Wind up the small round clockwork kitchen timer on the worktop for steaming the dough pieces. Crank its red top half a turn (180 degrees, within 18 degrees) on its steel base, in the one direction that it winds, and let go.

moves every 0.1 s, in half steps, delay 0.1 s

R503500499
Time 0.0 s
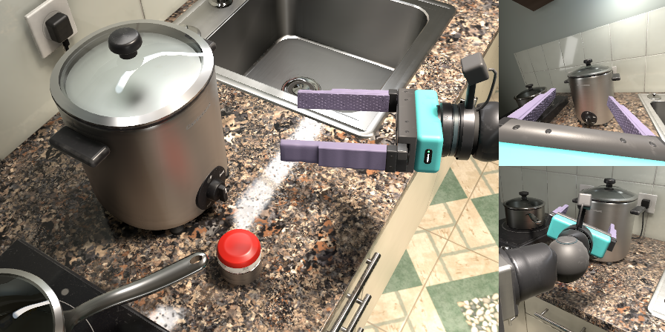C550 R507629379402507517518531593128e597624349

R502504501506498496500
R501506498520494489500
R498506495535486480500
R496508489549480474496
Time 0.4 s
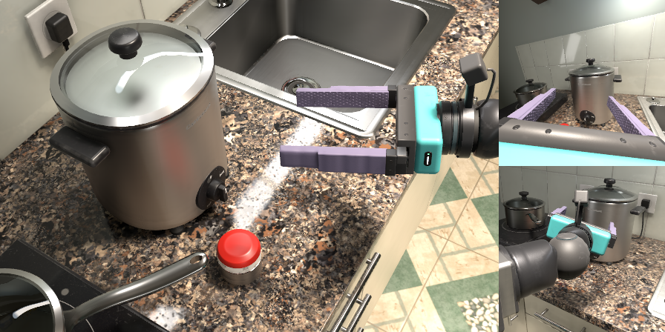C550 R506630379402510515517520596128e597623350

R494510489558478469500
R494510489559476469500
R496510489559474469500
R498510490559472471496
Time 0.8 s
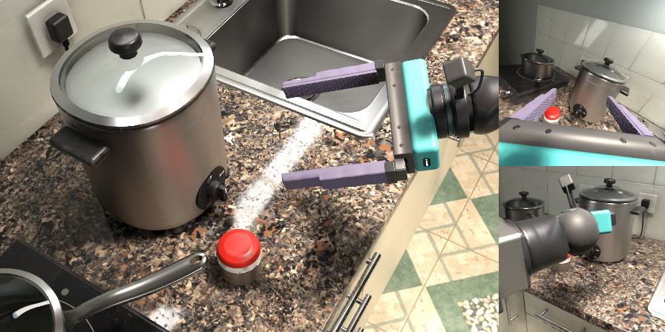C550 R505631376404527506500477597124e594615353

R496510489560470472500
R496510489560470472500
R496508489558468473500
R496508489557466475496
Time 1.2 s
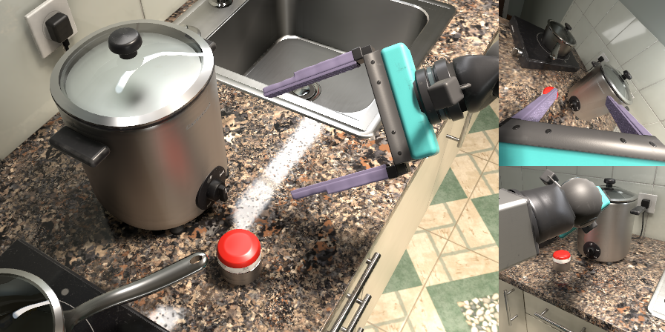C550 R503633373410544502472440575120e589606355

R495510491557466475500
R498512490555464474500
R496510489554462476500
R495510491554460476495
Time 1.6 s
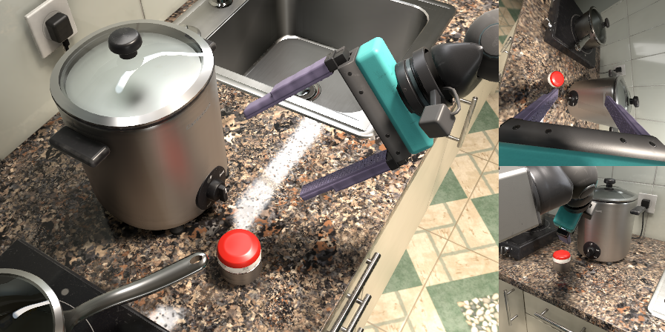C550 R502635371420560501442424529116e581597353

R495510491554460476500
R495508491552458477500
R496510489552456477500
R495510491550454476495
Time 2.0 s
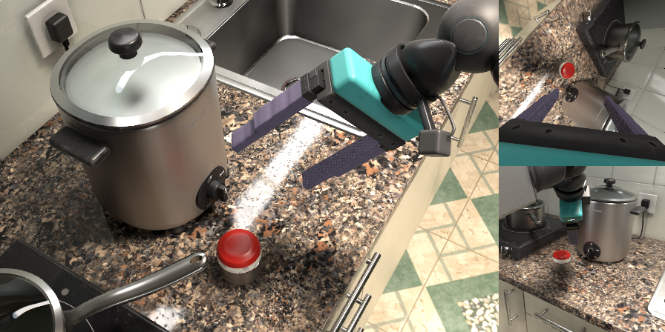C550 R500637368429571504430430486111e575593351

R493512490547454477500
R492512492547452477500
R492514492545450476500
R493514490544450476500
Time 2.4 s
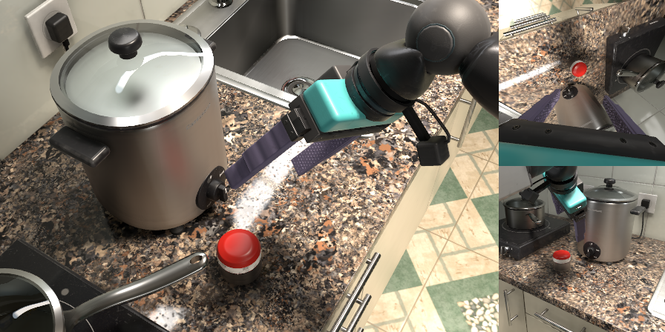C550 R498639366440579508433456440106e567589347

R491516490542448475500
R491516491542446475500
R489518491537444475500
R489522491534444473500
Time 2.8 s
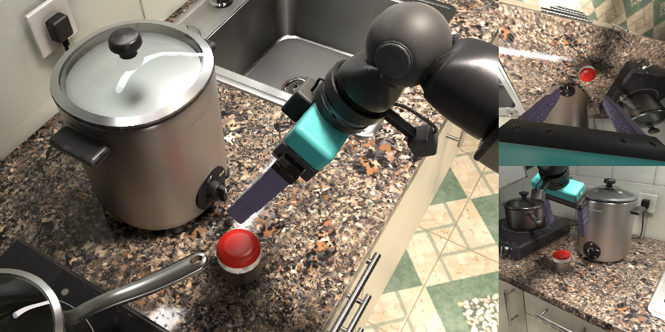C550 R496642364451586513458490410106e558587343

R487526490532442473500
R487530490528442471500
R485538489523440469500
R484544491517440466500
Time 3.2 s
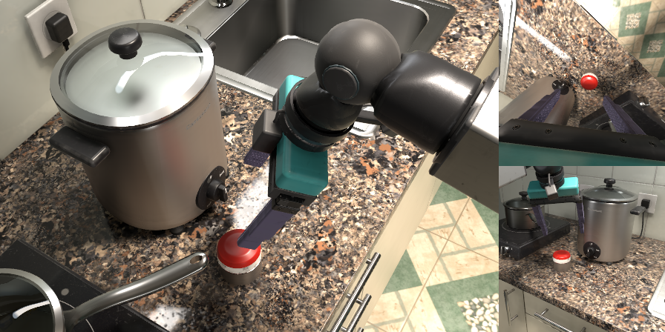C550 R493647361463592515500516401106e548587340

R482548492509444465500
R483550495502454466500
R486548496495466472500
R492540499493478477500
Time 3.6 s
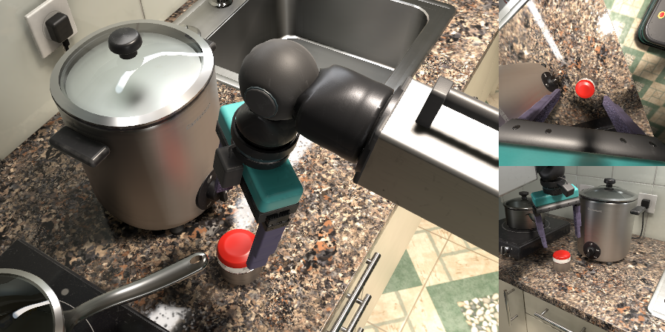C550 R489657359482598509541516410106e531591342

R498526499494488484500
R500510500
hold
hold
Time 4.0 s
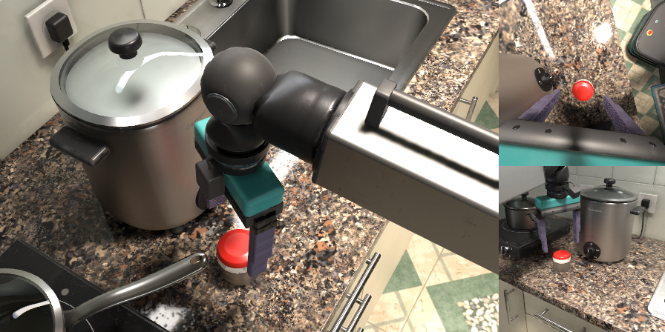C550 R488662359491599505549509413106e522594345

hold
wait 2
R503502503
R505502504
hold
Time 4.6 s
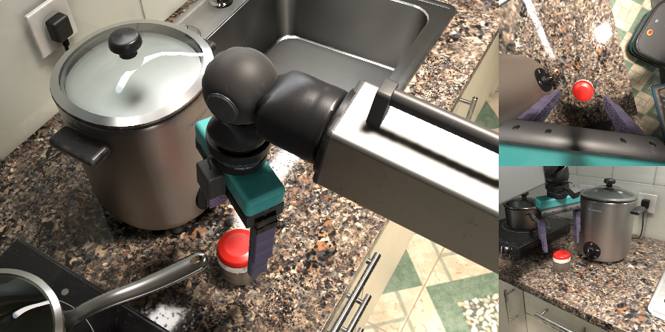C550 R488662359491599505549509413106e522594345

hold
R501502503500500500488
R503512503496500494500
R504522502494500489480
R504534502492500488500
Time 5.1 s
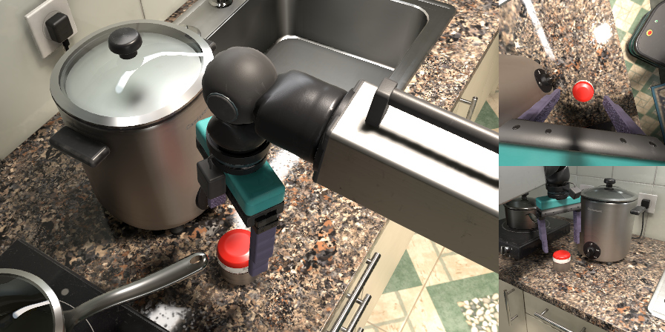C550 R488663359492600504549507413106e522595346

R504538502494500489490
R504536502
R502530501
R502522501
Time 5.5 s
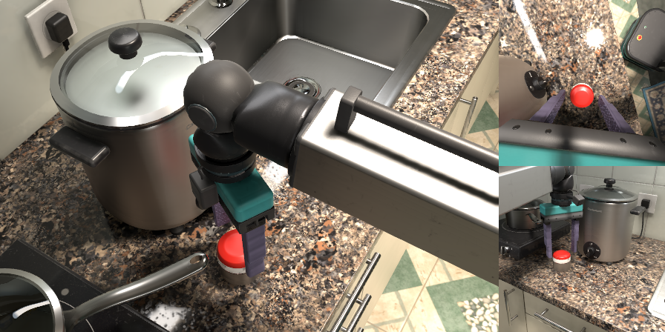C550 R488670360500600500549500413082e516601349

R502514501
hold
hold
R504500502500500500460
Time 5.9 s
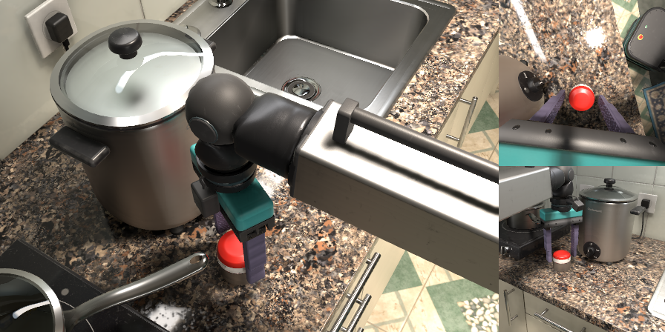C550 R488673359500600500549500413082e517604348

R504500502500500500460
R501502503500500500460
R501502503500500500460
R502502501500500500460
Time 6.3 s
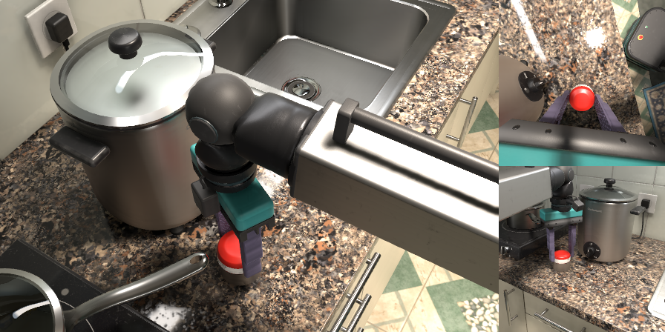C550 R489673359500600501549501413061e517604348

R502502501500500500490
R502502501498500499490
R502502501498500499490
hold
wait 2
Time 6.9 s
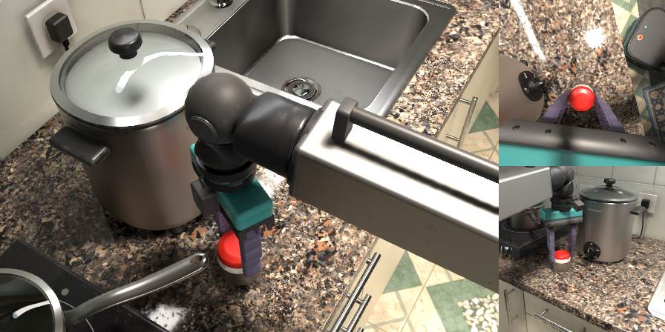C550 R489673359500600500549500413061e516604349

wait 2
R502508501
R502514501499504502500
R502516501500522500500
R502516501498546499500
R502516501498570499500
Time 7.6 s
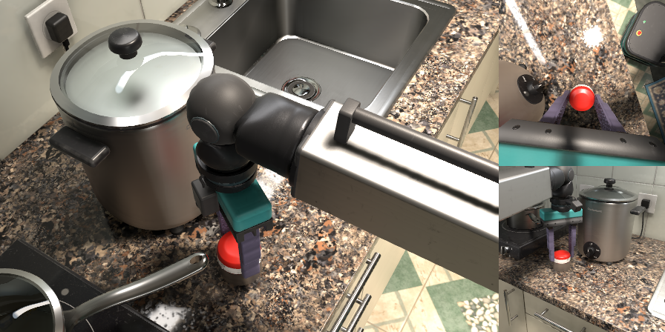C550 R489673359500600501540501408061e517604349

R502516501498586499500
R502516501498592499500
R502516501498594499500
R502516501498594499500
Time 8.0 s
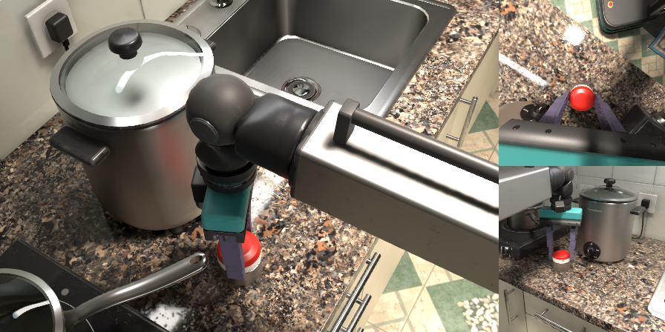C550 R489673359500600501480501402061e516604348

R502516501499594502500
R502516501499594502500
R502516501498596499500
R502516501498596499500
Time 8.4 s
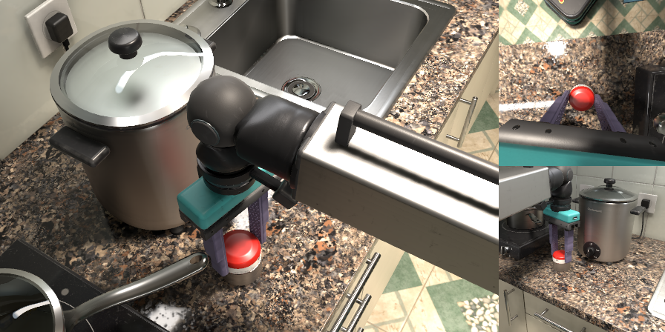C550 R488673359499600501423500436061e517604348

R502516501497594501500
R502516501497594501500
R502516501498594499500
R501516503498594499500
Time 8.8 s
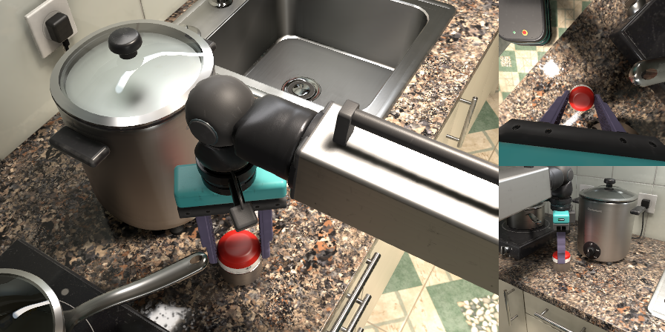C550 R488673359500600501400500499061e516604348

R501516503500594500500
R501516503500596500500
R501516503499590502500
R501516503499580502500
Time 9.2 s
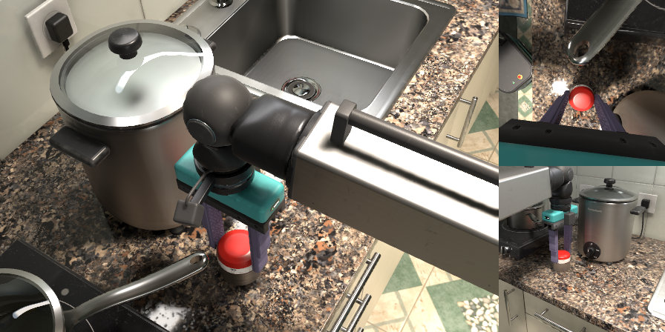C550 R488673359500600501421500562061e516604348

R501516503500566500500
R501516503500550500500
R501516503500532500500
hold
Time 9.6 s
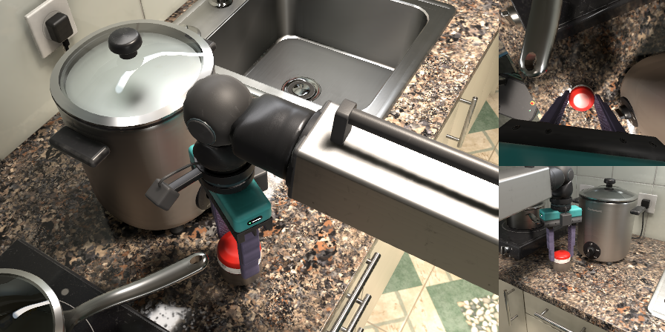C550 R488673359500600500454500589061e516604348

hold
R502514501
R502510501
R502504501500500500525
hold
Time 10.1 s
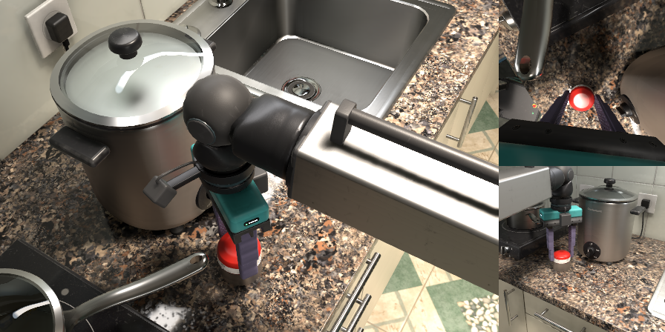C550 R488673359500600500457500590061e516604348

hold
hold
hold
hold
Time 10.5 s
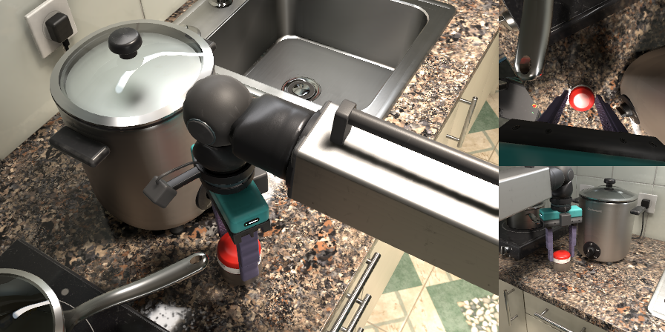C550 R488673359500600500457500590077e516604348

R503496503499500502506
R503478503502500505500
R504456502506500511508
R507438499511500520500
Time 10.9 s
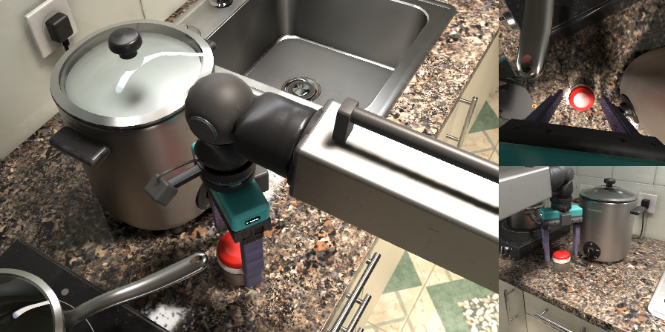C550 R488670359498600501457498590100e519600347

R511430496515500526505
R515432496516500529500
R518440495516498529500
R522446494515498531500
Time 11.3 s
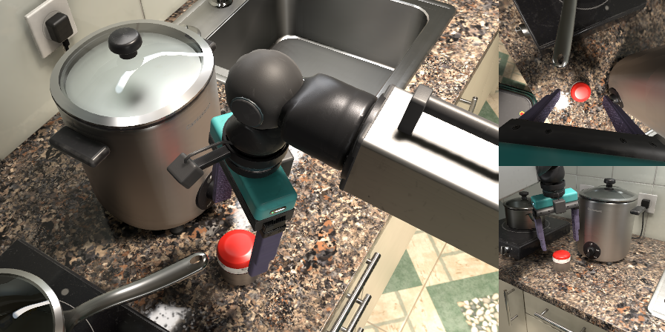C550 R490658358482598510458483589105e530592341

R524452491516498529500
R521462492514500524500
R516474494510500517500
R509488500504500511500
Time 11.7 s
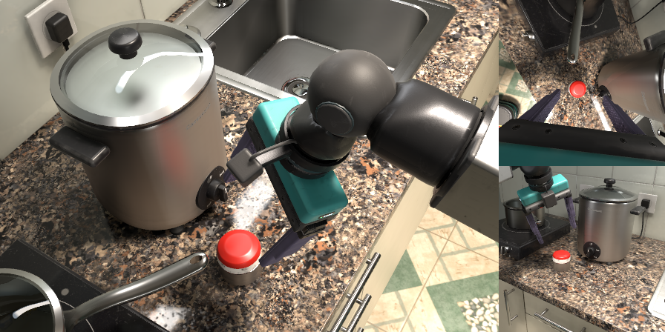C550 R494647356462590520462465586105e548589332

hold
hold
R502502501
hold
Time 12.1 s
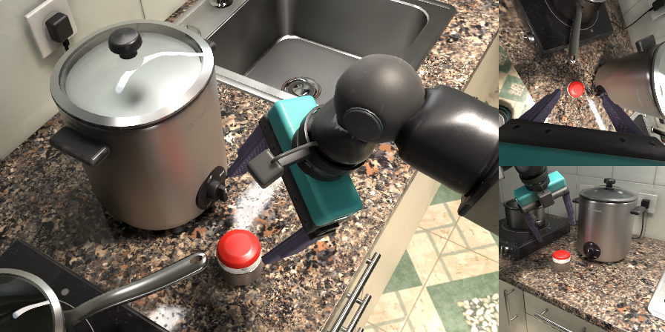C550 R495646356458588522464462585105e551589330

hold
hold
hold
hold
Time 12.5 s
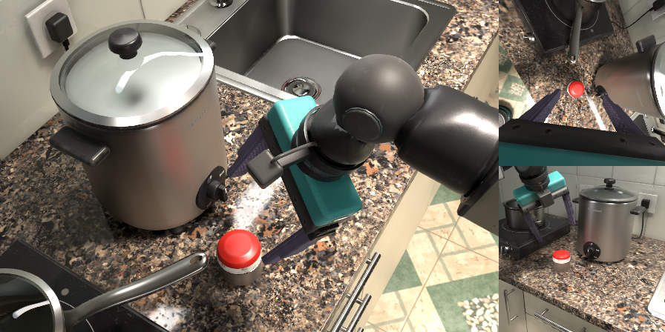C550 R495646356458588522464462585105e551589330

hold
hold
hold
hold
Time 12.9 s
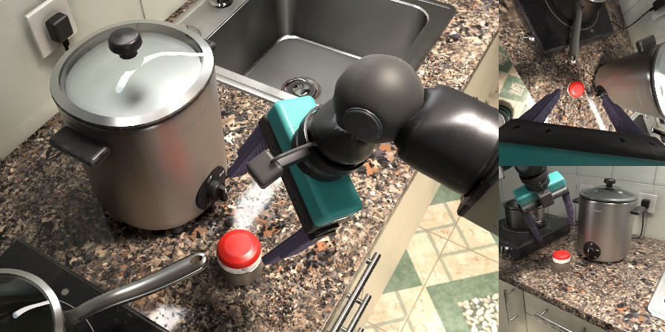C550 R495646356458588522464462585105e551589330

done
